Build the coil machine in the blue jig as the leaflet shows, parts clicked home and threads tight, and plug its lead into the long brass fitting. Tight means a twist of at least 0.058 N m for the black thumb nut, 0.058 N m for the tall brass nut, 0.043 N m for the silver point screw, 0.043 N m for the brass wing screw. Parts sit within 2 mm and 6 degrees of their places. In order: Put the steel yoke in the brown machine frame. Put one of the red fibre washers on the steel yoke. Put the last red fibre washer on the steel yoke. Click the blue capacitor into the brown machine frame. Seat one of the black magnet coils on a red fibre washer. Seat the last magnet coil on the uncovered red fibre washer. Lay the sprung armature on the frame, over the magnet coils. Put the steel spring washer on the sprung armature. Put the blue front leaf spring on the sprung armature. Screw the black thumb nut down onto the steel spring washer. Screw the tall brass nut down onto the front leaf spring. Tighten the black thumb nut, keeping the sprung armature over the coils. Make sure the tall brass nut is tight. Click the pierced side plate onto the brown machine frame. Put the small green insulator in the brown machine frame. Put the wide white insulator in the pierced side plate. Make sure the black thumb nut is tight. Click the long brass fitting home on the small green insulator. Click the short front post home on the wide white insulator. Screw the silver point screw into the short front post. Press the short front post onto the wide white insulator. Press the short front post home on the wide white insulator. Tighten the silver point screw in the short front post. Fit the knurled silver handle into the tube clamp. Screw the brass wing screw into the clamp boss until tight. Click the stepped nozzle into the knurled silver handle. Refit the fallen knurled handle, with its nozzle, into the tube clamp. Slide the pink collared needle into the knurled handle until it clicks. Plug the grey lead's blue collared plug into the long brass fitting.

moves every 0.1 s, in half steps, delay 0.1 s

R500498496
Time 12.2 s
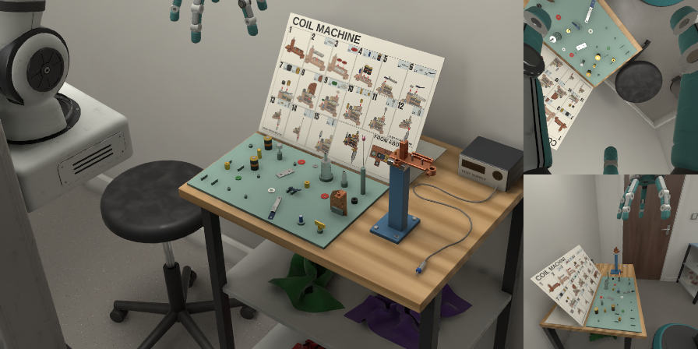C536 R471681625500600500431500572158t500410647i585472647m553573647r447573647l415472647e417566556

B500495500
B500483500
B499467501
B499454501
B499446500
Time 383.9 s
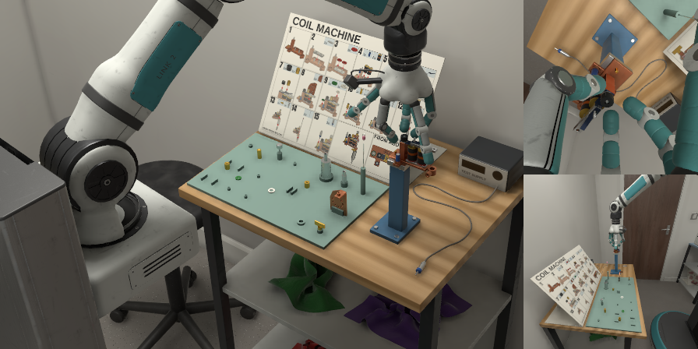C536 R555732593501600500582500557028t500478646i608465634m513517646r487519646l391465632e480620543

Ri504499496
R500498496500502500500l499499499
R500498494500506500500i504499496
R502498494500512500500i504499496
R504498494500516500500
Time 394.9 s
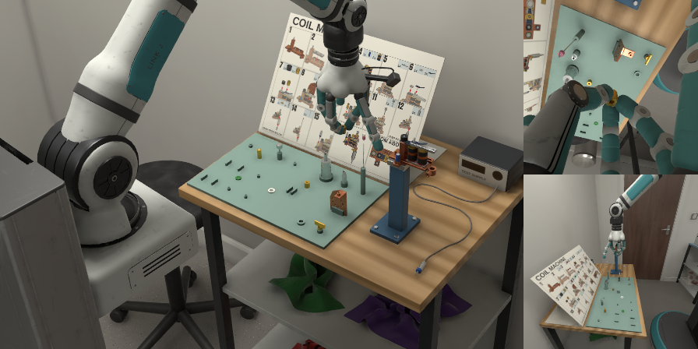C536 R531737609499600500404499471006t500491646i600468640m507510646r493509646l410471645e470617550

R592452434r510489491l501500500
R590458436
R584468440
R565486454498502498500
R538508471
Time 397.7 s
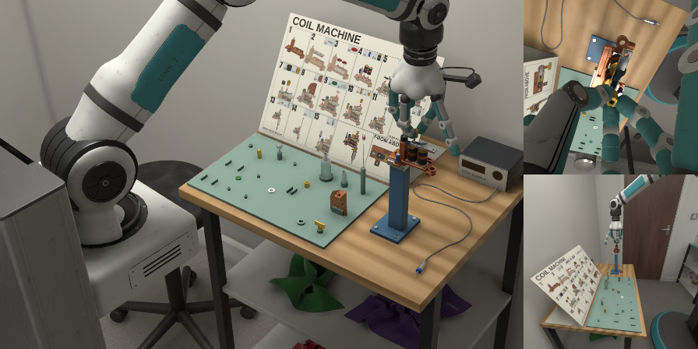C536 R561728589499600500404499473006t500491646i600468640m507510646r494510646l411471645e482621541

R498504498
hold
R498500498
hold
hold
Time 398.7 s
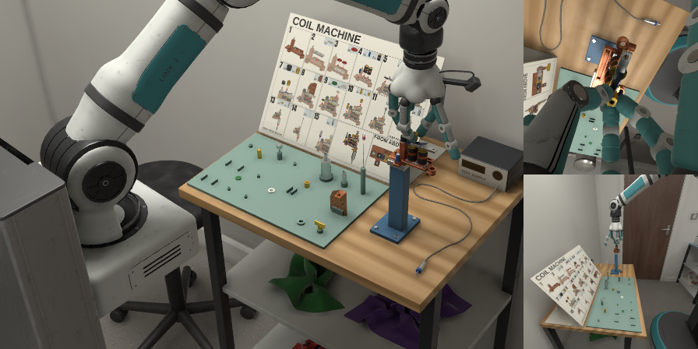C536 R561730589499600500404499473006t500490646i600468640m507510646r494509646l411471645e482622542

hold
hold
R500500496500542500500m489491492r509489491
R498500496500586500500t500513492m490491493r509489492
R498498496500602500500m490492493
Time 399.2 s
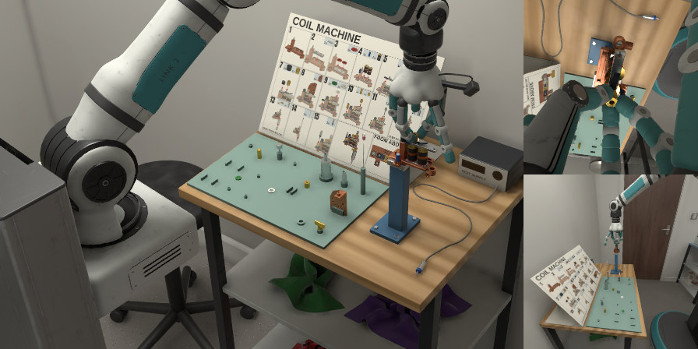C536 R561730589499600500400499493006t500491646i600468640m507510646r493509646l411471645e483622542

R498498496500604500500t500512493r509490492
R498500496500604500500
R498500496500604500500m491492493
R498498496500604500500
R498498496500604500500
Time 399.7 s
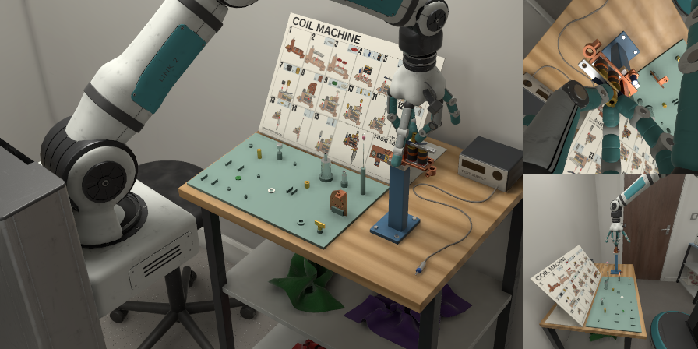C536 R560730588500600501445499584006t500490646i600468640m507510646r493510646l411471645e482621541

R498500498500604500500
R498498498500604500500
R498498498500602500500
R498500498500602500500
R496498498500604500500
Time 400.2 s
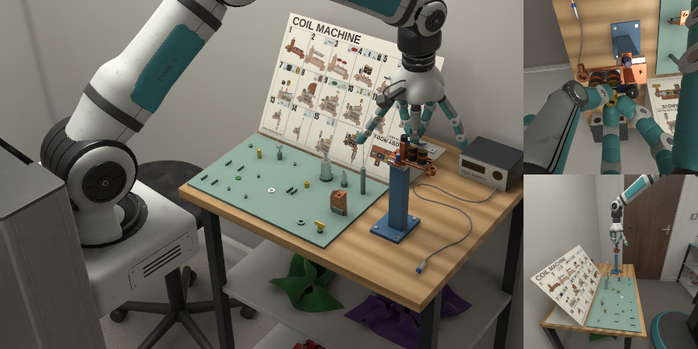C536 R560730588500600500537500593006t500490646i600468640m507510646r494510646l411471645e482621541

R496498500500604500500t500511494r508490493
R498500500500604500500
R498498500500604500500
R498498500500604500500
R498500500500604500500
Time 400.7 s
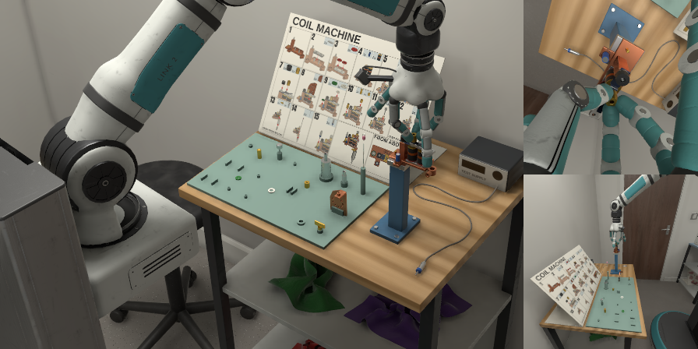C536 R560730588500600500597500523006t500490647i600468640m507510646r493510646l411471645e482621541

R498500500500604500500
R498498500500602500500
R500498500500602498500
R500500500500604498500
R500498500502604500500
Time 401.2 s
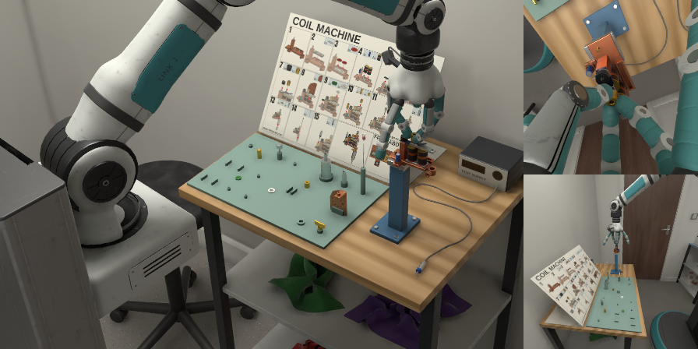C536 R560730589500600499575499434006t500490647i600468640m507510646r493510646l411471645e482621542

R500498500502604500500
R500500500500604500500
R500498498500604500500
R500498498500604500500
R500500498500604500500
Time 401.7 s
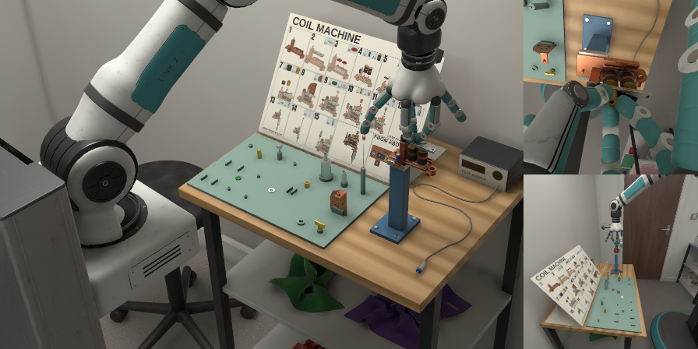C536 R560730589499600500488500401007t500490647i600468640m507510646r493510646l411471645e482622542

R500498498500602498500
R500498498500596498500
R500498498500562500500
hold
hold
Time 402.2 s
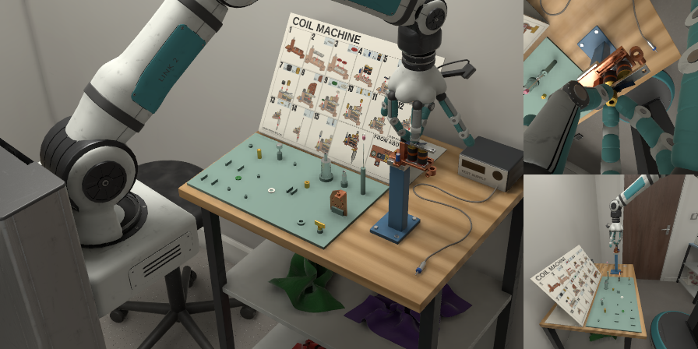C536 R560730589499600500430499428007t500490647i600468640m507510646r493510646l411471645e482622542

hold
R500496498500500500500t500506496m496496497r504495496
Rt500501500m500499500r500499500
R498494496t500499500m500501500r500501500
R498492496500494500500m500501500
R498494496500456500500t500499499m500501499r500501499
R498496498500416500500t500499499i501500499r499501499l498499499
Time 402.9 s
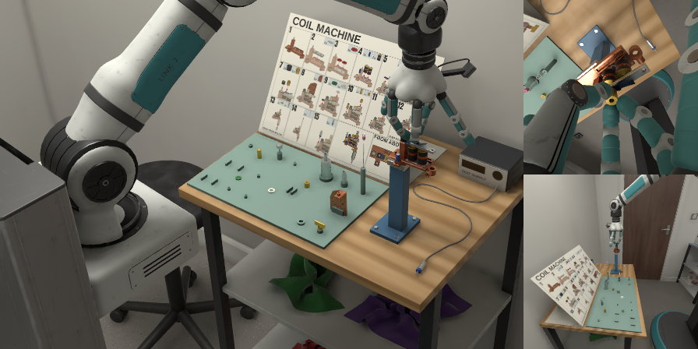C536 R560729589499600500434499425010t500488647i600468640m508512646r492511647l411471645e482621541

R498498498500398500500t500495499m502503499r497503499l497499499
R500498498500396500500i502499499m502503500
R500498498500394500500t500496500i504499498r499502500l495498497
R498498498500394500500i507497494m501501501r500501501l488496493
R498498498500394500500i507498494m500500501r500500501l487496492
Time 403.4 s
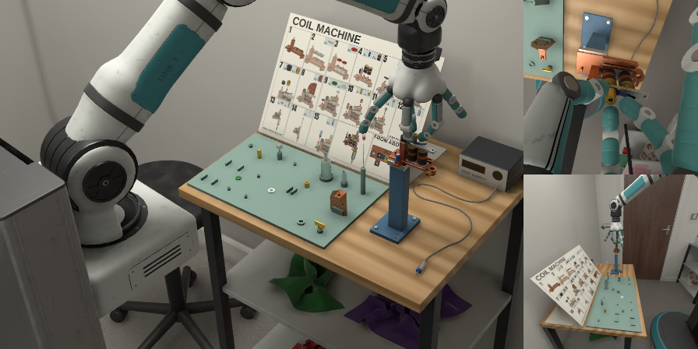C536 R560729588500600499531499405019t500483646i604466637m510514646r490514646l405469642e482621542

R498498498500394500500i504498496m500499501l488497492
R500498498500394500500l490497492
R500498498500394500500i505498496l492498494
R500498498500394500500
R498498498500394500500l497499497
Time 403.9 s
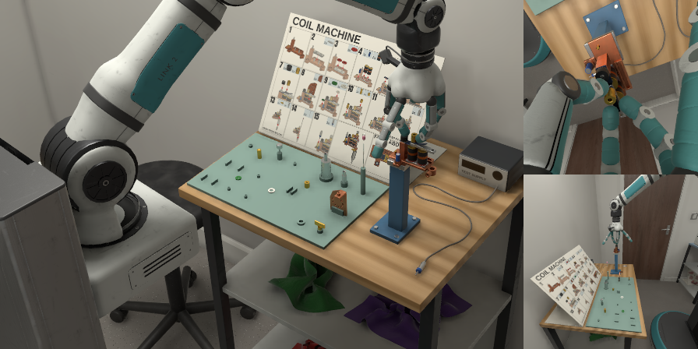C536 R560729589501600499596499473018t500483646i606465635m510514647r490514647l388464630e481621541

R498498498500394502500i504499496
R498498498500396502500i504499496
R500498498500396500500
R500498498500394500500i506498494
R498498498500394500500
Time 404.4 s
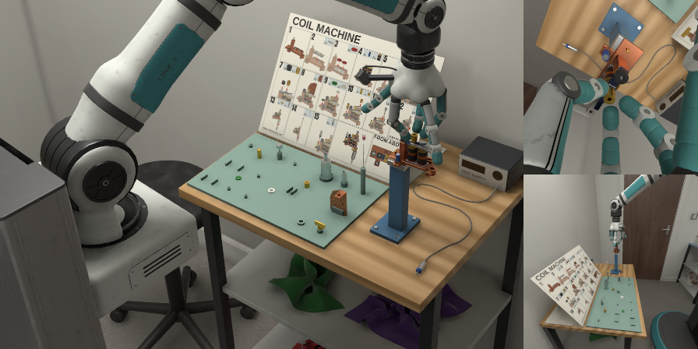C536 R560729589501600500576500565018t500483646i608465633m510513647r490514647l388464629e481621541

R498498498500394500500i504499496
R500498498500394500500i504499496
R500498498500394500500
R498498498500394500500i504499496
R498498498500394500500
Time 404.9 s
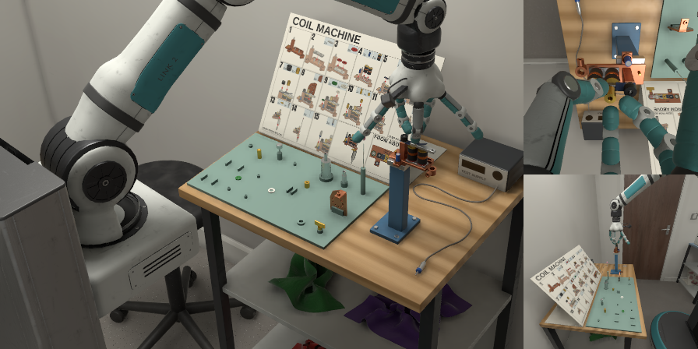C536 R560729589500600500498500600018t500483646i609465632m510513647r490514647l388464629e482621541

R498498498500396500500
R500498498500396500500
R500498498500394500500
R500498496500394500500
R498498498500394500500
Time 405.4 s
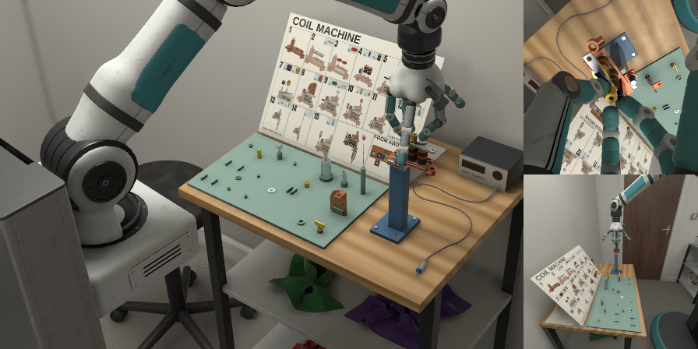C536 R560729588500600500411500546018t500483646i609465632m510513647r490514647l388464629e482621541

R498498498500394500500
R498498498500394500500
R500502498500422500500
R500504498500464500500
R498504498
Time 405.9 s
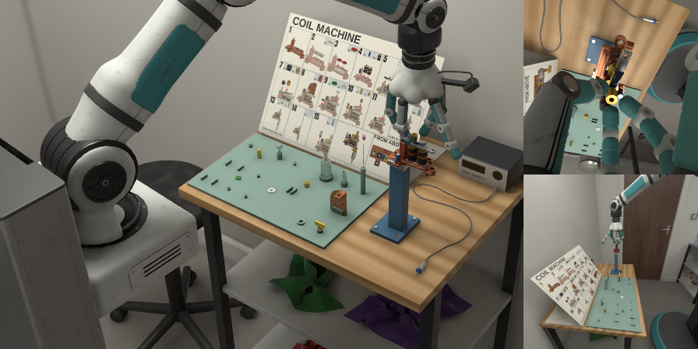C536 R560730589500600500404499473018t500483646i609465632m510513647r490514647l388464629e482621542

hold
hold
hold
Rt500504500m497497500r502497500
Rt500505500m497496500r503496500
Rt500505500m497496500r503496500
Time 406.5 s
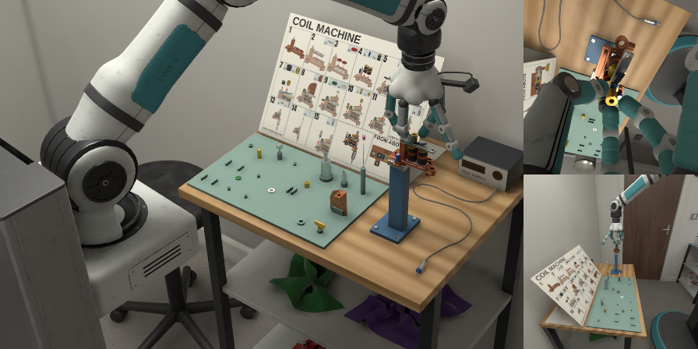C536 R560730589500600500404500473013t500486647i609465632m508512647r491512647l388464629e482621542

Rt500505500m497495500r503495500
Rt500500499m499499500r503495500
Rt500499500r503497500
Rt500506497i503499497m496494496r504496496l500500501
Rt500512495i499500500m494491494r506493494l503501503
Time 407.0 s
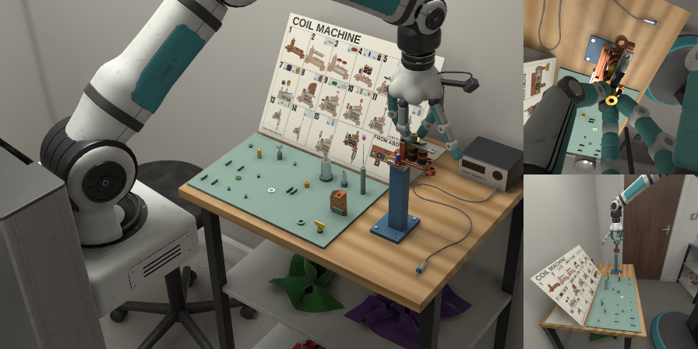C536 R560730589500600500404499473009t500486647i609465632m508510648r493509648l388464629e482621542

Rt500511494i496501503l506502505
Ri494502504l506502505
R500498498502526500500i496501503l506502505
R502498498502568500500t500509495i498500501l506502505
R502498496500598500500m493491494r505493495l506502505
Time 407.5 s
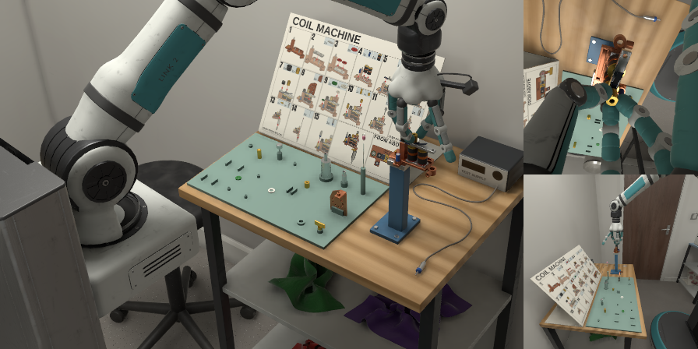C536 R560730589500600500400500496007t500489646i599468641m507510647r494509647l395466636e482621541

R500498496500606500500t500511494i501500499m492490493r506492494l506502504
R500498496500606500500t500513492m491489492r507490492l506502504
R498498496500606500500l507502504
R498498498500606500500t500512493r506490493l507502504
R498498498500606500500l507502504
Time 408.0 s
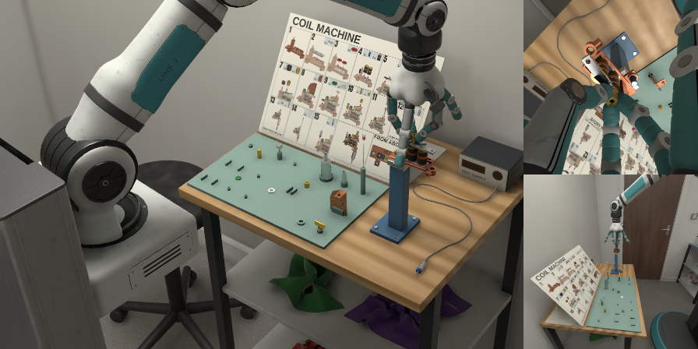C536 R560730588500600501441500581006t500489646i595469643m508509647r494509646l405469642e482621541

R498498498500606500500
R498498498500606500500m490490492l504501502
R498498498500606500500
R498498498500604500500
R498498500500604500500
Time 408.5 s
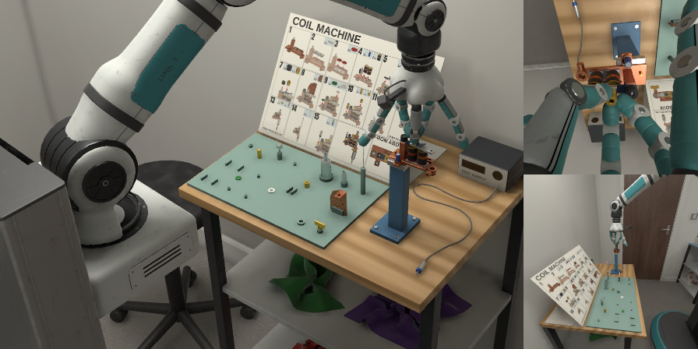C536 R560730588500600500534500594006t500489646i595469643m508509647r494509646l410470645e482621541

R498498500500606500500
R498498500500606500500
R498498500500606500500
R498498500500606500500
R498498500502606498500
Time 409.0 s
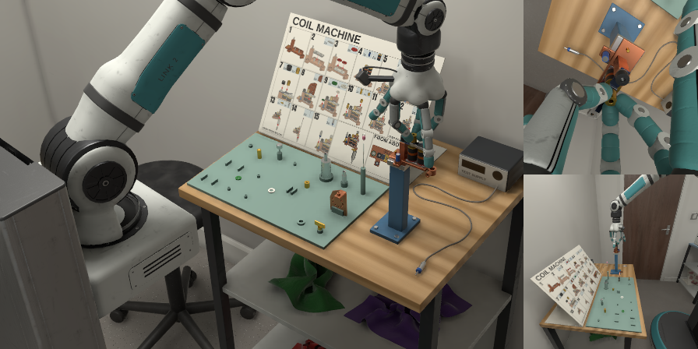C536 R560730588500600499594500534006t500489646i595469643m507509647r493508646l410470645e482621541

R498498500502606498500
R498496500500606500500
R498498500500606500500
R498498500500606500500
R498496500500606500500
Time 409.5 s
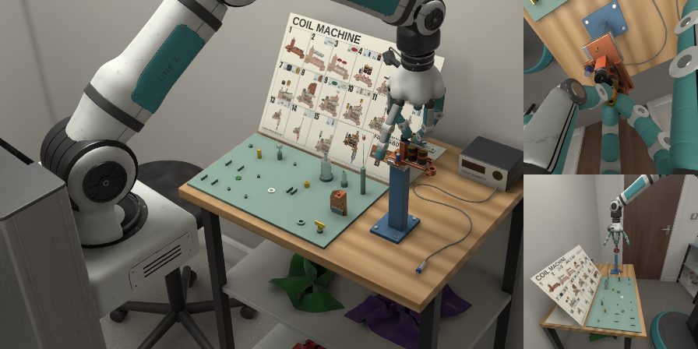C536 R560730588500600499574499433006t500489646i595469643m507509647r493509647l410470645e482621542

R500498500500606500500
R500498500500606500500
R500496500500606500500t501512493m491491493r508491493
R500496498500606498500
R500498498500606498500
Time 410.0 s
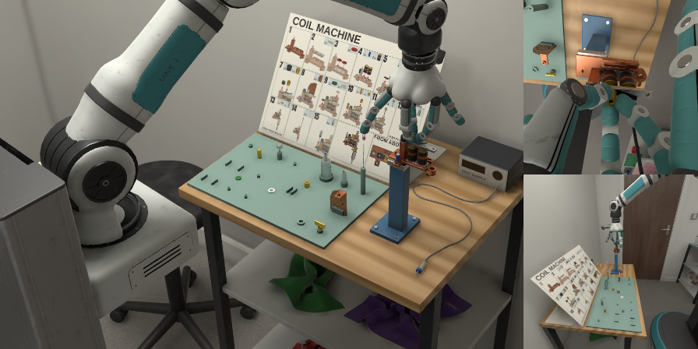C536 R560730589499600499486499401006t500489646i595469643m507509647r493509647l410470645e482622542

R500498498500606500500
R500496498500592500500
R500496498500554500500
hold
hold
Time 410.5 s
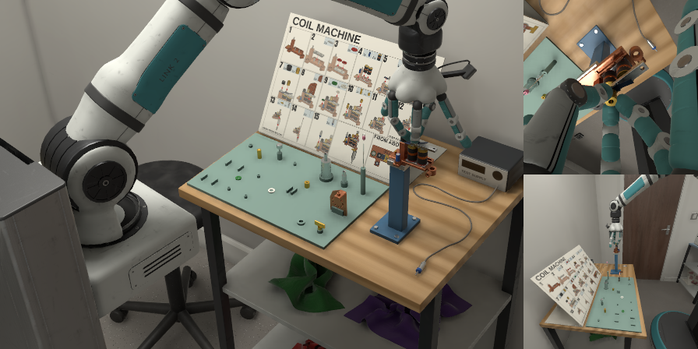C536 R560730589499600499430499429006t500489646i595469643m507509647r494509647l410470645e482622542

hold
hold
hold
R500496496
hold
hold
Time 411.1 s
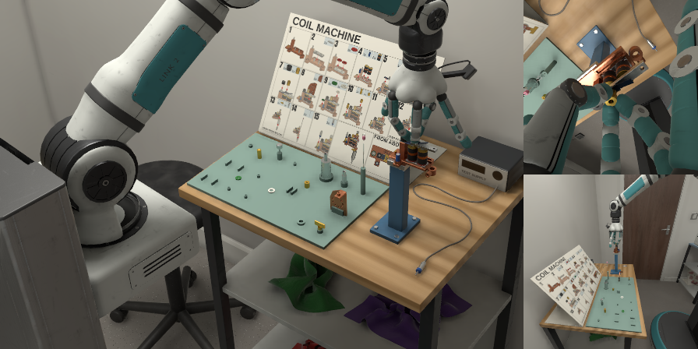C536 R560730589499600499430499428006t500489646i595469643m507509647r494509647l410470645e482622542

R500494498t501511494m491492494r506491494
R500492498t500505497i502499499m496496497r503496497
R500490496t500499500i501500500m500500499r501500500
R500490496500494498500m501500500r500501500
R498492498500456500500t500499500m501500500
R498498498500416500500m501501500r500500499
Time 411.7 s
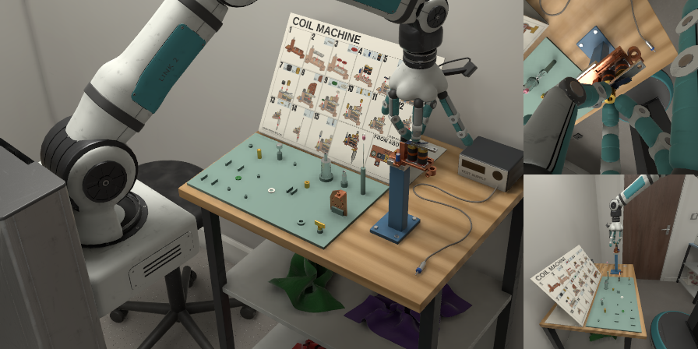C536 R560729588500600499440499420009t500487647i594470644m508510647r492510647l410470645e482621541

R498500498500398500500t500498500i504498497m501503500r499502500l496499498
R498500498500396500500t500495500m503504500r498504500
R498498498500394500500t500495499r498503500
R500498498500394500500t500498500i506498496m502502500l490497494
R500498498500394500500i510497493m500501500l487496492
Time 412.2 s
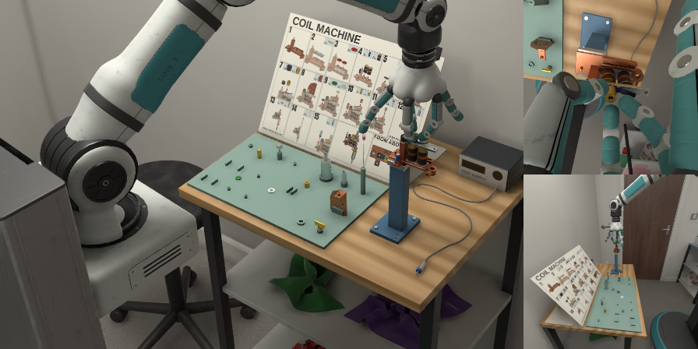C536 R560729588500600499522499402017t500483646i595469643m510513647r491513647l407470643e482621542

R500498498500394502500i515495488l487496491
R498498498500394502500l489497492
R498498498500394500500i509497493l493497493
R498498498500394500500i505499496l495498495
R500498498500394500500i504499496l497499497
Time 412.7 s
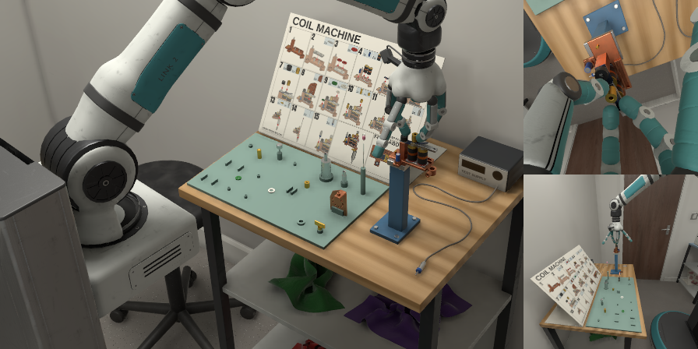C536 R560729588500600499596499473018t500483647i607465635m510514647r490513647l390464631e482621541

R500498498502394500500i504499497
R498498498500396500500
R498498498500396500500i503499497
R500498498500394500500i504499497
R500498496500394500500
